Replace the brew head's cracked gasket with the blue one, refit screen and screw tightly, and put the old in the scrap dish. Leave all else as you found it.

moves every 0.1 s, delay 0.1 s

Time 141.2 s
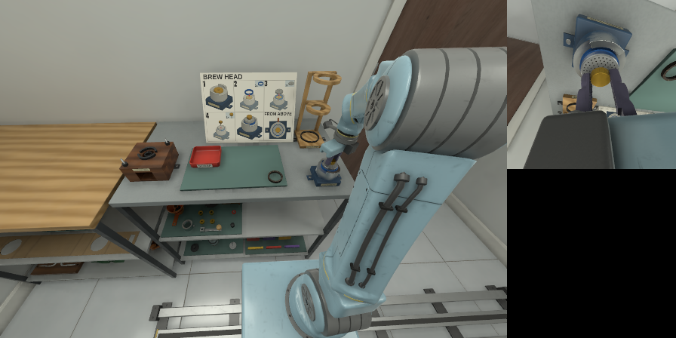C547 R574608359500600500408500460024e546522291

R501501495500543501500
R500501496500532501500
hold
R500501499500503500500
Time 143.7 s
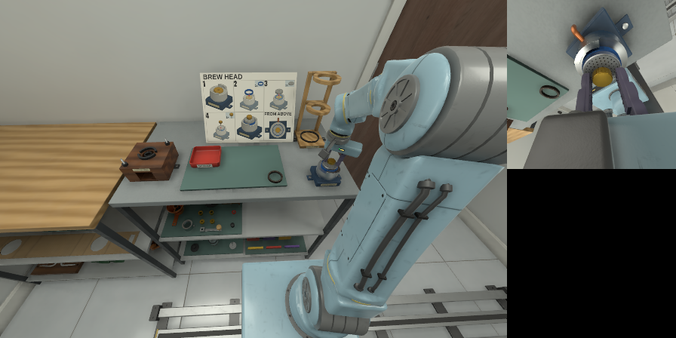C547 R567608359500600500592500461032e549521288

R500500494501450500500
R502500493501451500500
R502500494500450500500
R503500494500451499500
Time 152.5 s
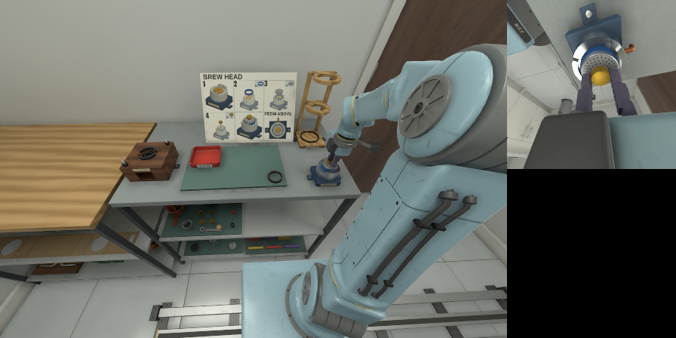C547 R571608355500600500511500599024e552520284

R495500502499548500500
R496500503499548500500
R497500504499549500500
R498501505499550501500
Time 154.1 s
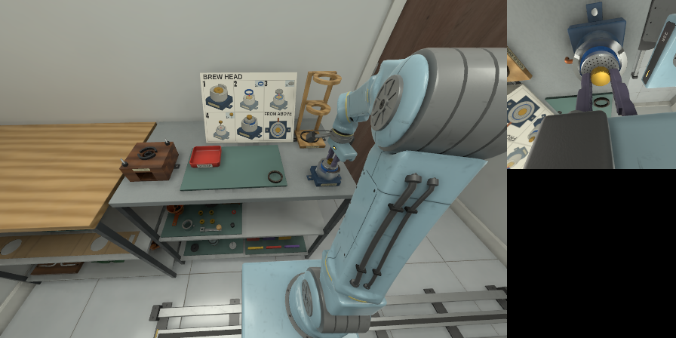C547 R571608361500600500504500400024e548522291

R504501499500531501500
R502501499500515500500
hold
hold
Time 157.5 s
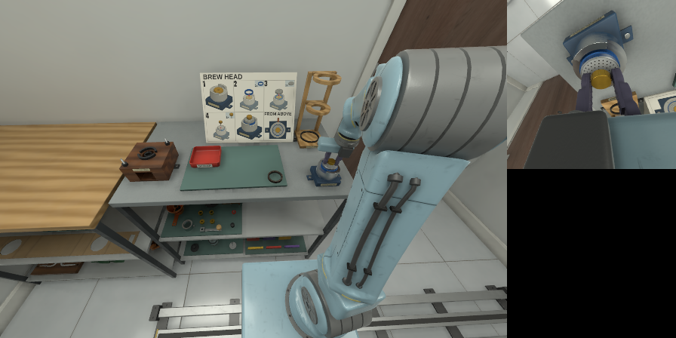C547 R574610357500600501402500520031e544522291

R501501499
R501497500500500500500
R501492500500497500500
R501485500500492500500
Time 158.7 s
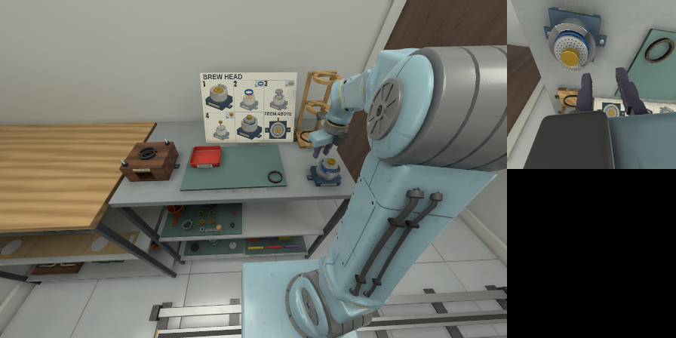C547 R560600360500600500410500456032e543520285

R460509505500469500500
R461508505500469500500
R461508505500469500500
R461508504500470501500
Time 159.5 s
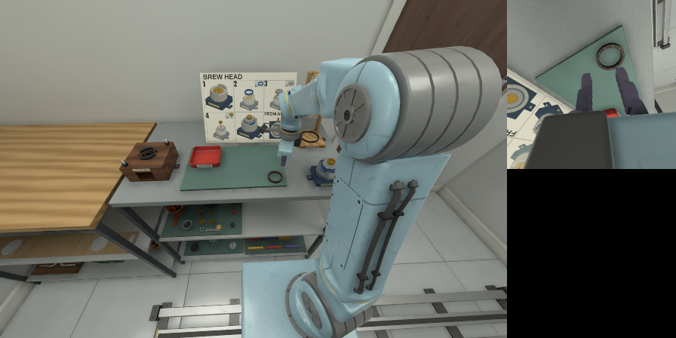C547 R529608363500600499474499403032e536522291

R494516501500495500500
R498509500
hold
R500500500
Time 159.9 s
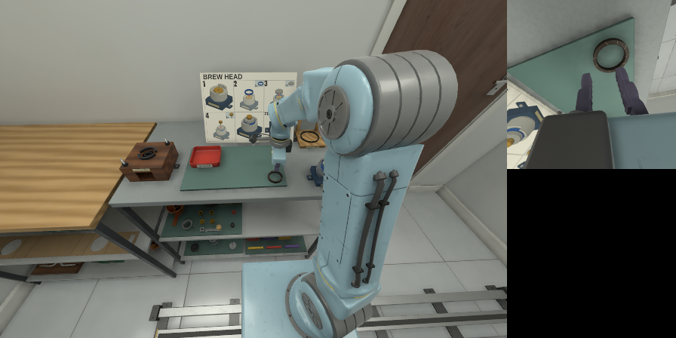C547 R523616364501600500492500400032e534524295

hold
R501503500500500500485
R501509500
R500516500
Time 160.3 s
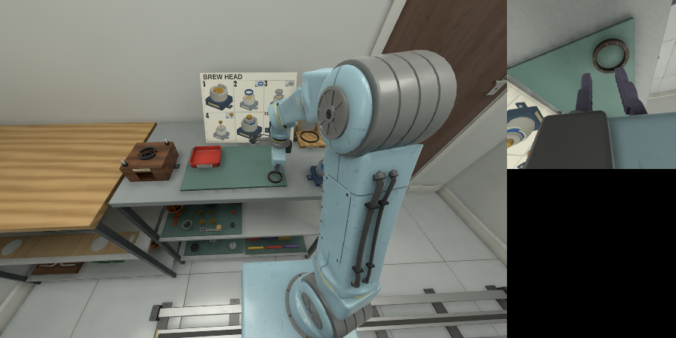C547 R523617364500600500492500400028e534524295

R500520500500500501500
R500519500
R500513500
R500507500
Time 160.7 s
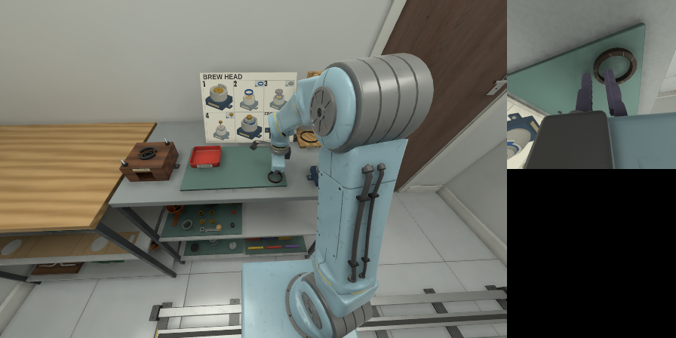C547 R523625364500600500492500400017e533525299

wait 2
R500500500
hold
R500500499500500500483
R500500498
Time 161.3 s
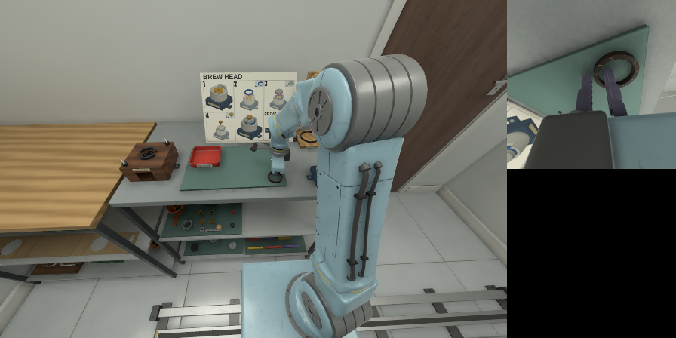C547 R523626364500600500492500400017e532526300

R499500497
hold
hold
hold
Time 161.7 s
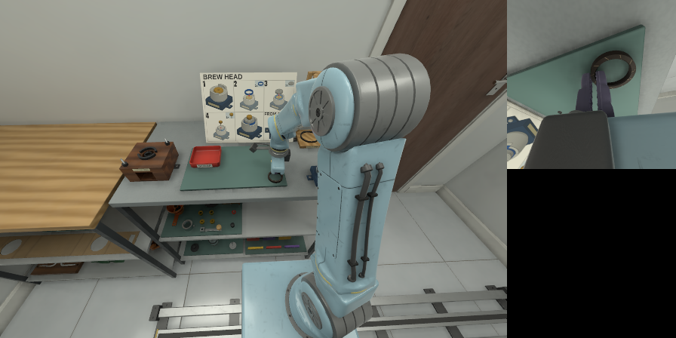C547 R523626363500600500492500400006e532525299

hold
hold
R500490500
R499478501500499499500
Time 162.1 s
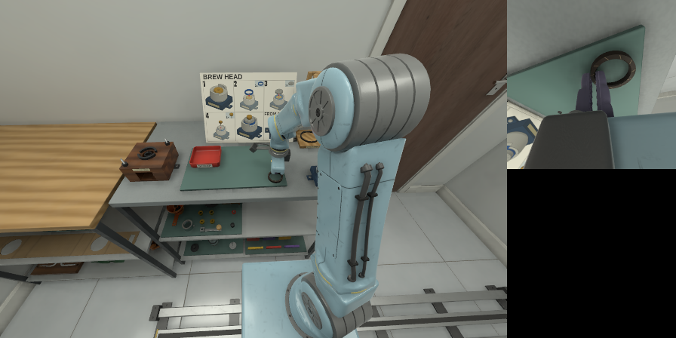C547 R523625363500600500492500400006e532525299

R493467502500497499500
R483465505500494500500
R468477509500488500500
R454492513500482500500
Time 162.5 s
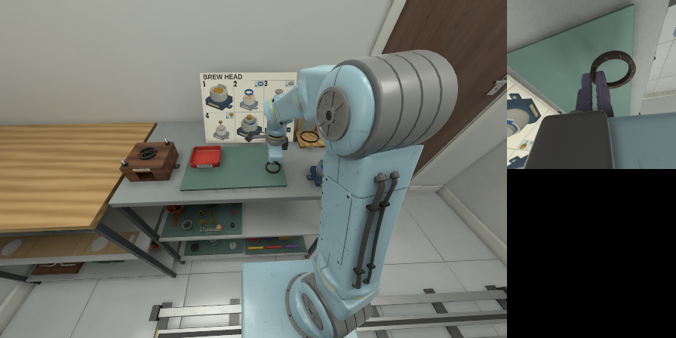C547 R517612365500600500499500400006e533524294

R447502515500480500500
R448503514500480500500
R446504515500480501500
R446504514500480501500
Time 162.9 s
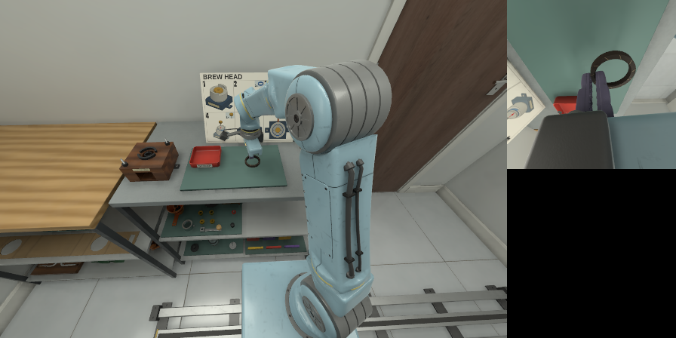C547 R495612371501600499529499404006e525528301

R448503514501480500500
R448503514501481500500
R448503515500480501500
R447503515500480501500
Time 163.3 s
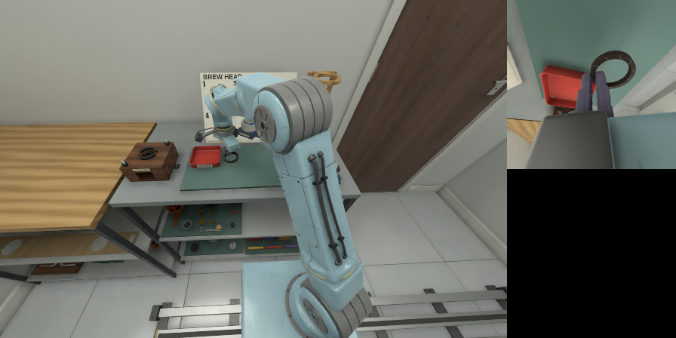C547 R472613377500600500555500417006e515535311

R450503514500481500500
R452503513501482500500
R462503511501486501500
R474501508500490501500
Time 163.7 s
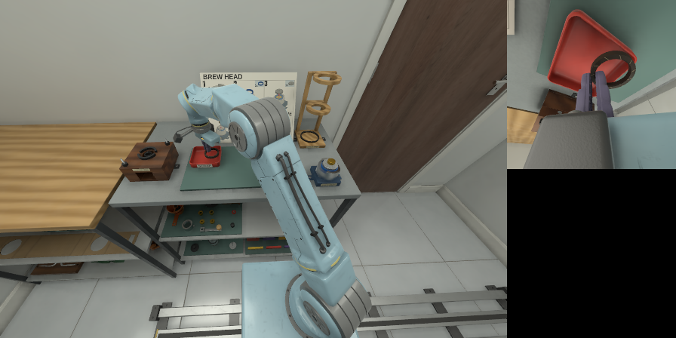C547 R451614383501600500576500435006e503547320

R488500504500495500500
R496501501
hold
hold
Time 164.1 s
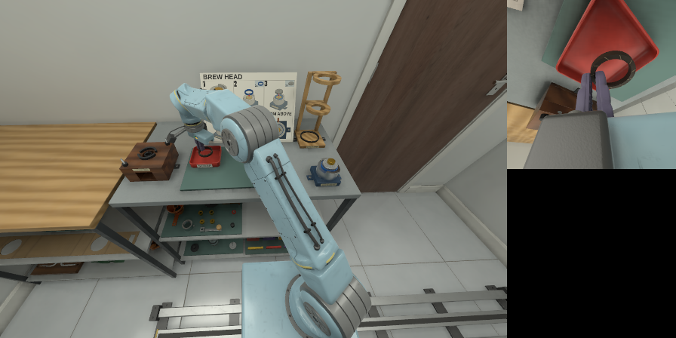C547 R446615385500600500580500440006e498553323

R499507502
R499514504
R499520503
R500520501
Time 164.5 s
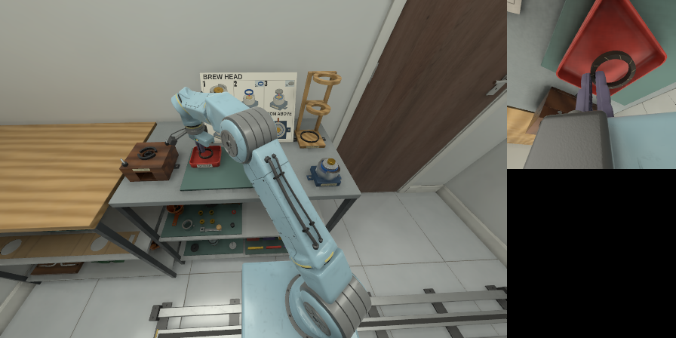C547 R446619386500600500580500440006e498554324

R500516500
R500509500
R500504499
R500501500
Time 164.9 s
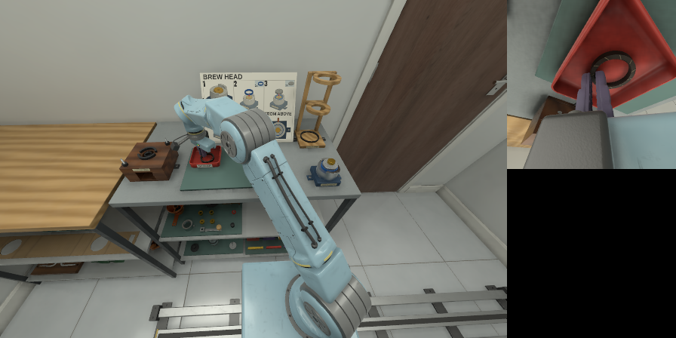C547 R446625386500600500580500440006e497556325

hold
hold
R500500500500500500524
hold
hold
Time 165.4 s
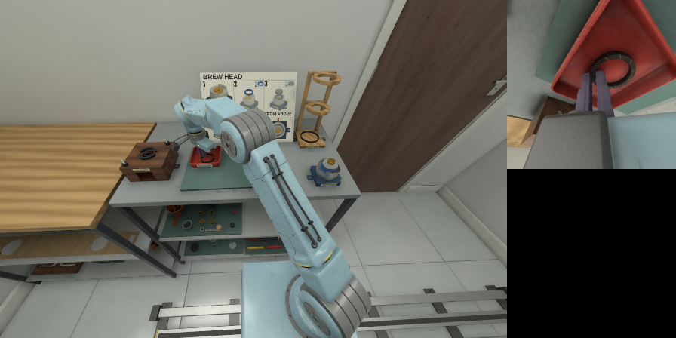C547 R446625386500600500580500440010e497556325

hold
R500499500
R499492501
R498484502
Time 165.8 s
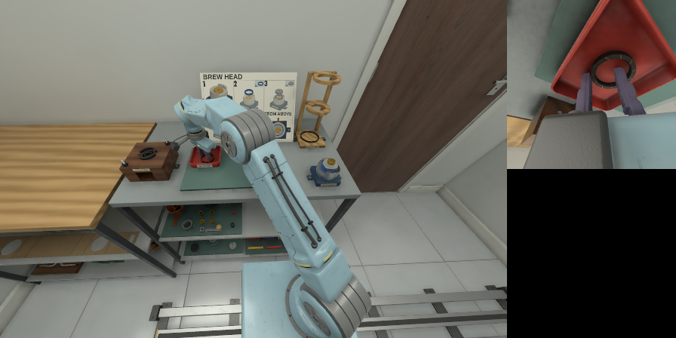C547 R446625386500600500580500440030e497556325

R498473501
R500464499
R505458493
R510458487
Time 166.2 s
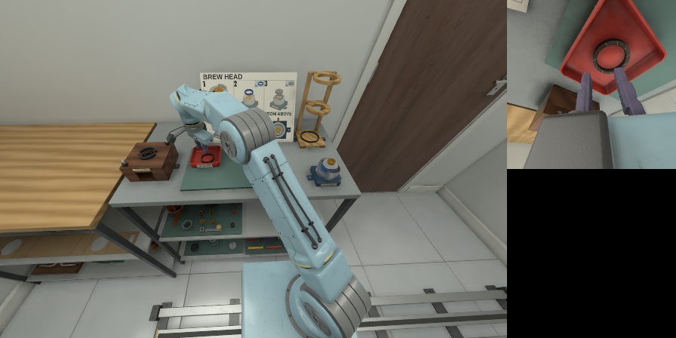C547 R445614386500600500580500440030e497554324

R515464479
R519469473
R521474471
R520478473
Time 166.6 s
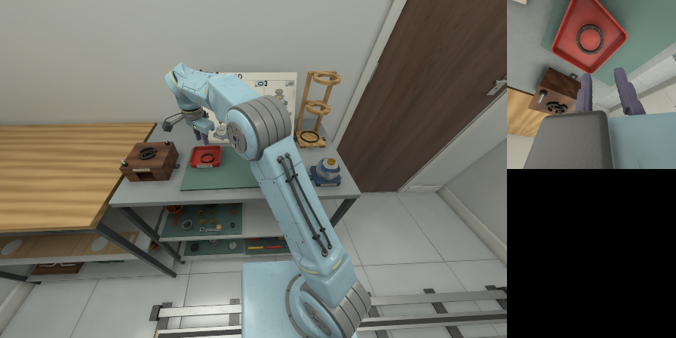C547 R451598378500600500580500440030e503543315

R515483480
R510489487
R505495493
hold
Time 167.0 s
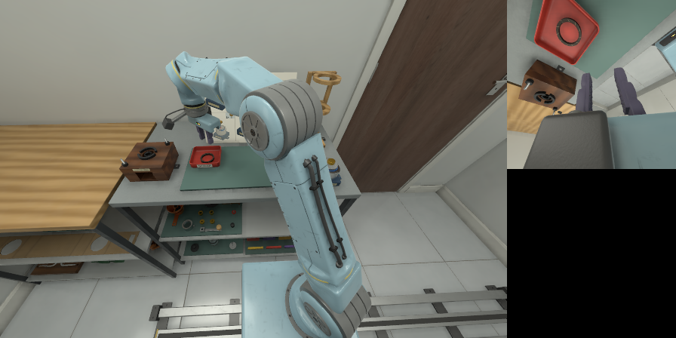C547 R458590369500600500580500440030e510535306

hold
hold
hold
hold
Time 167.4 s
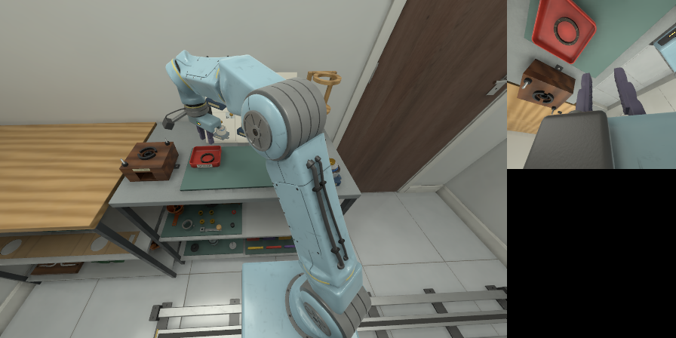C547 R459590368500600500580500440030e511534306

hold
hold
hold
hold
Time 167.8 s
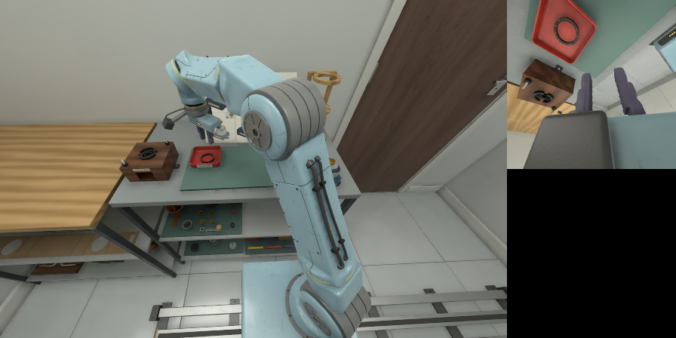C547 R459590368500600500580500440030e511534306

done
